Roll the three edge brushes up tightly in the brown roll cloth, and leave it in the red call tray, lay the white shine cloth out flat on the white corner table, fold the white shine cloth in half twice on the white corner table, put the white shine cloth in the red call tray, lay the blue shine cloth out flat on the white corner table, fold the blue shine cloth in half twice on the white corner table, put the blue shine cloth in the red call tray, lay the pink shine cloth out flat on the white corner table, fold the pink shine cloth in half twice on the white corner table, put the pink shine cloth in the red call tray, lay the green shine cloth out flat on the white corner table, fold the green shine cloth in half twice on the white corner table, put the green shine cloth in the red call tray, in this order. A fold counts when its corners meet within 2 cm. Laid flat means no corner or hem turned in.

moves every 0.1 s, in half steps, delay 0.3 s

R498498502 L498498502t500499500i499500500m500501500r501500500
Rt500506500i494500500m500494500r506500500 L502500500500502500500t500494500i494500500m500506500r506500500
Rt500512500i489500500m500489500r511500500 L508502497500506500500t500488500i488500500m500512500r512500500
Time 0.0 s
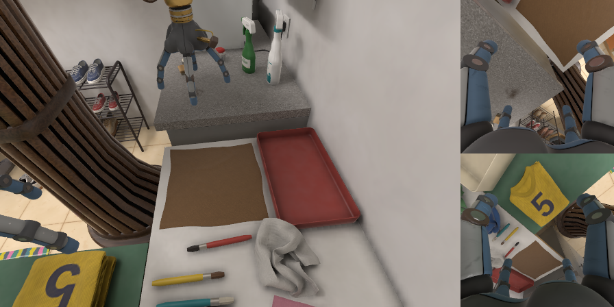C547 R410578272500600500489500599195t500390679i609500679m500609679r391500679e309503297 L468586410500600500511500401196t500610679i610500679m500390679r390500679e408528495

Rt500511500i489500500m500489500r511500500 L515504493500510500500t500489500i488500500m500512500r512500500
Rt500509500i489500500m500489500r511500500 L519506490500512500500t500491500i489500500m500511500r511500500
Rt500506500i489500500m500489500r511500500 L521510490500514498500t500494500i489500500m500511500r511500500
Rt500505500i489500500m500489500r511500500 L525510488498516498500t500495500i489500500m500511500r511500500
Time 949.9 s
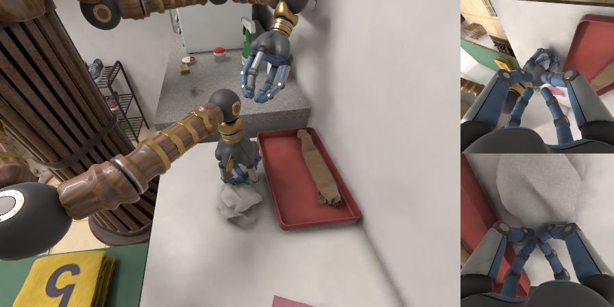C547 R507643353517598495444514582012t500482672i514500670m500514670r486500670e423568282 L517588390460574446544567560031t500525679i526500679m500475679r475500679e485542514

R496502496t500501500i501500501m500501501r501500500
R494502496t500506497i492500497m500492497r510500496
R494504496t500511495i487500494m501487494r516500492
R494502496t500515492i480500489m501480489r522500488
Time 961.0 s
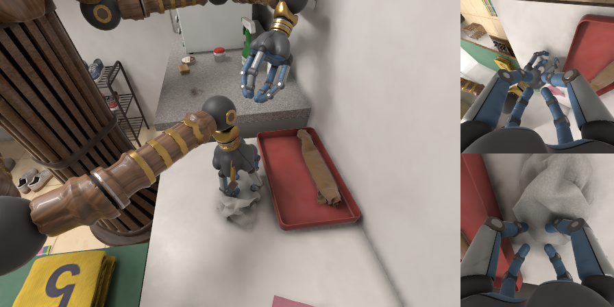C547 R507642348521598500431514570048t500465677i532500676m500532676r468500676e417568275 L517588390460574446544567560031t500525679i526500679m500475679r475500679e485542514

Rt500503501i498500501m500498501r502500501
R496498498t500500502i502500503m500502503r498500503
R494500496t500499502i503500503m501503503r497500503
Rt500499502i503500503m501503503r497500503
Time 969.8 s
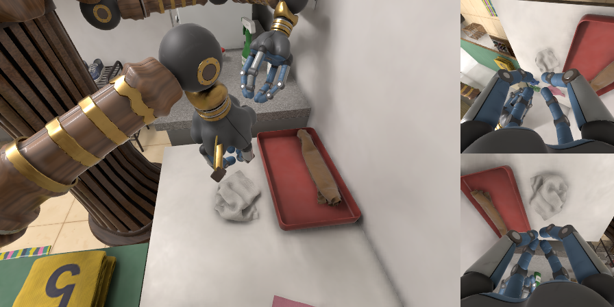C547 R502594336519594527432493573012t500490680i520500678m500521679r490502681e404553262 L517588390460574446544567560031t500525679i526500679m500475679r475500679e485542514

R500508506502514502500t500466502i529500502m500528502r465498502
R501510508502516502500t500465500i533500501m500532501r458498499
R503510508500520502500t500477499
R503512508500524502500t500486498i513500500
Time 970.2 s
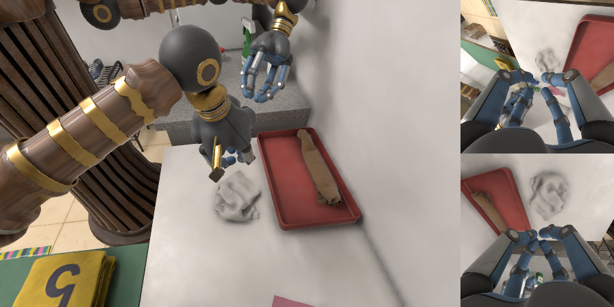C547 R503595336519594527436492577033t500476680i528500678m500529679r480501680e404554263 L517588390460574446544567560031t500525679i526500679m500475679r475500679e485542514

R503512510502526502500t500493499
R503514510502528502500e504506504
R505516510502530502500e508500505
R505518512502532502500
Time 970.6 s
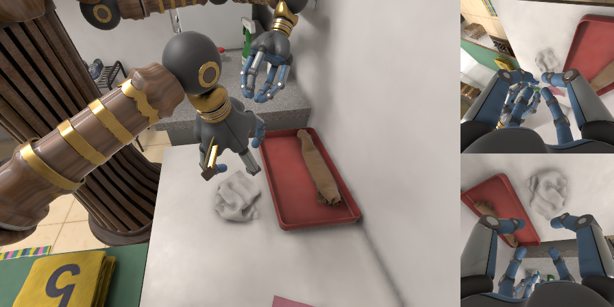C547 R504598338522595524451490586083t500449679i552500679m500552679r448500679e404555263 L517588390460574446544567560031t500525679i526500679m500475679r475500679e485542514

R503518512502532502500
R505516512502534502500
R505520514502536504500
R505522514502536504500
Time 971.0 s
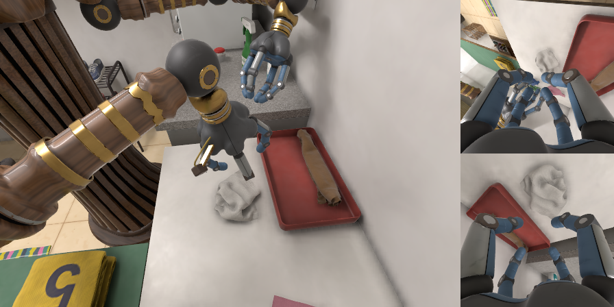C547 R505602340526595520473488595084t500448679i552500679m500552679r448500679e406556264 L517588390460574446544567560031t500525679i526500679m500475679r475500679e485542514

R507522513502536502500
R507520513502536502500e517508515
R505522514502536504500e519502515
R505522512502534504500
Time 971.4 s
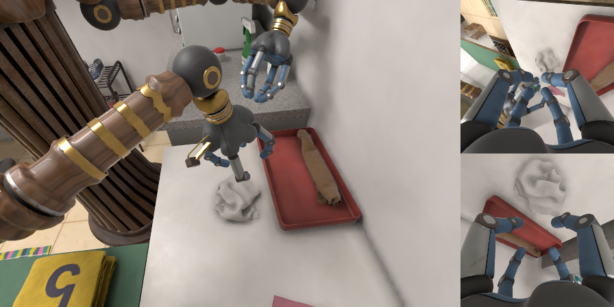C547 R507607343528595514501485599084t500448679i552500679m500552679r448500679e409558267 L517588390460574446544567560031t500525679i526500679m500475679r475500679e485542514

R505522512502534502500
R505522512502534502500
R505524512502532502500
R505524512502530502500
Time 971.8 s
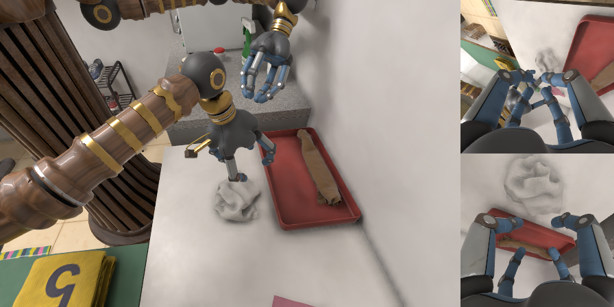C547 R509613345528596508528484594084t500448679i552500679m500552679r448500679e413559270 L517588390460574446544567560031t500525679i526500679m500475679r475500679e485542514

R505524510502528502500
R503524508502526502500
R503522508502524502500e518510519
R503522508500522502500
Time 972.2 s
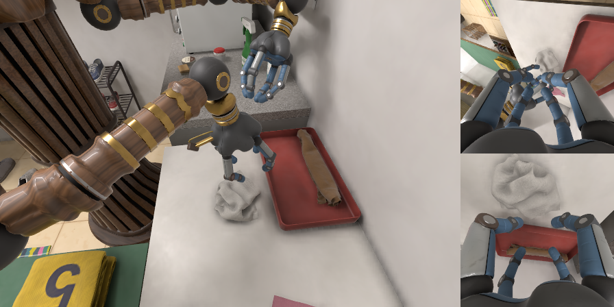C547 R511618347528596503550483585084t500448679i552500679m500552679r448500679e416563274 L517588390460574446544567560031t500525679i526500679m500475679r475500679e485542514

R502522506500518502500
R500522506502514502500
R500520504502512500500
R500520502500508500500
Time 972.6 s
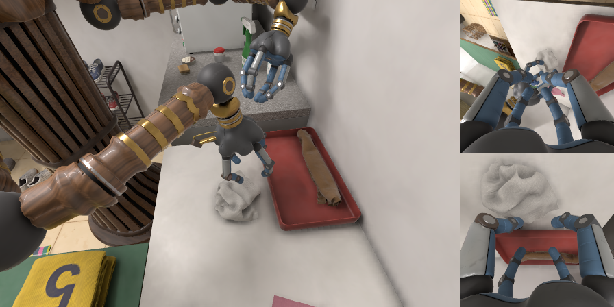C547 R512624349526597499564483575084t500448679i552500679m500552679r448500679e419566277 L517588390460574446544567560031t500525679i526500679m500475679r475500679e485542514

R498520500
R496520500
R498520500
R498520500
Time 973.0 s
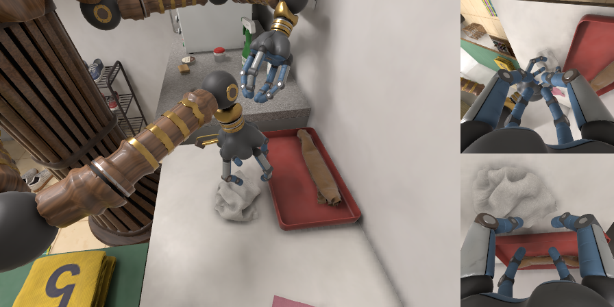C547 R512629350525597498569483571084t500448679i552500679m500552679r448500679e420569278 L517588390460574446544567560031t500525679i526500679m500475679r475500679e485542514

R498520498e500510504
R498520498e500510504
R498518498e500510504
R496518500e500510504
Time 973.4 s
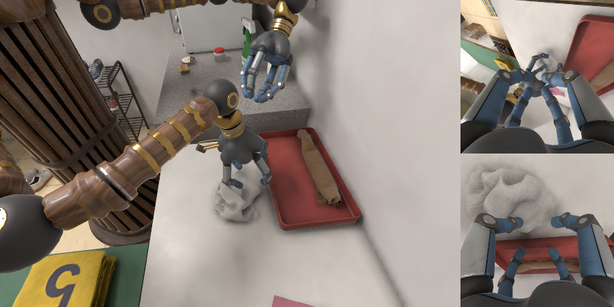C547 R512634350525597498569483571084t500448679i552500679m500552679r448500679e419571279 L517588390460574446544567560031t500525679i526500679m500475679r475500679e485542514

R498514500
R498512500
R498510500
R498510500
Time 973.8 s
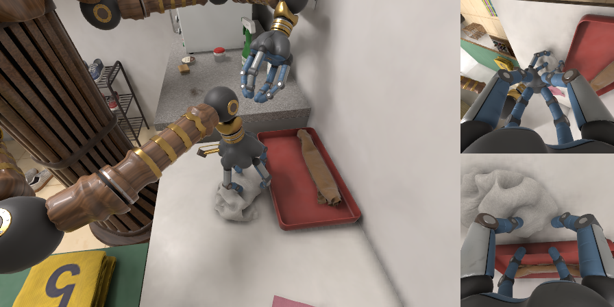C547 R512638350525597498569483571084t500448679i552500679m500552679r448500679e419573279 L517588390460574446544567560031t500525679i526500679m500475679r475500679e485542514

R498508498
R496506498
R496504500
R498504500
